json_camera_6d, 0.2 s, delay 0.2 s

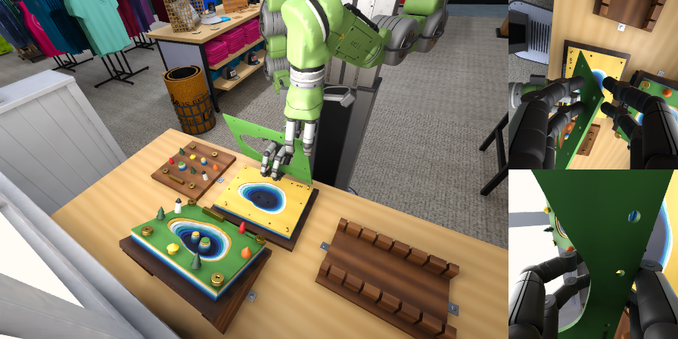R 45 18 675, -44 85 -30, 26 44 86, 3, tips 18 -11 142, 18 8 141, -18 7 141, -18 -7 140. L 108 -56 523, 8 70 71, -32 70 -64, 20, tips 18 18 146, 18 -18 147, -18 -18 147, -18 18 146. Base. Camera 622, -10 -70 -71
{"right": {"position": [0.045, 0.018, 0.675], "rotation": [-0.859, -0.305, 0.412, 0.258, 0.437, 0.862], "gripper": 0.003, "thumb": [0.018, -0.011, 0.142], "index": [0.018, 0.008, 0.141], "middle": [-0.018, 0.007, 0.141], "ring": [-0.018, -0.007, 0.140]}, "left": {"position": [0.108, -0.056, 0.523], "rotation": [0.944, 0.173, -0.282, -0.320, 0.696, -0.643], "gripper": 0.020, "thumb": [0.018, 0.018, 0.146], "index": [0.018, -0.018, 0.147], "middle": [-0.018, -0.018, 0.147], "ring": [-0.018, 0.018, 0.146]}, "base": [0.000, 0.000, 0.000]}

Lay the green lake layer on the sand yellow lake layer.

{"right": {"position": [0.051, -0.004, 0.683], "rotation": [-0.865, -0.300, 0.403, 0.428, -0.018, 0.904], "gripper": 0.027, "thumb": [0.018, -0.019, 0.147], "index": [0.018, 0.026, 0.149], "middle": [-0.018, 0.018, 0.147], "ring": [-0.018, -0.019, 0.147]}, "left": {"position": [0.204, -0.035, 0.567], "rotation": [0.996, -0.073, -0.060, 0.010, 0.714, -0.700], "gripper": 0.020, "thumb": [0.018, 0.018, 0.146], "index": [0.018, -0.018, 0.147], "middle": [-0.018, -0.018, 0.147], "ring": [-0.018, 0.018, 0.146]}, "base": [0.000, 0.000, 0.000]}
